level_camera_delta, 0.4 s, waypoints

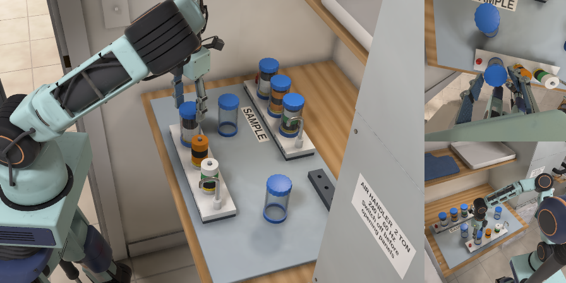R -52 827 1017, 0 100 1, 70 0 -72, 68. Base. Camera 989, 0 68 73, 100 -1 0

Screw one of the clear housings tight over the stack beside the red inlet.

R500500500500479499500 B500500500
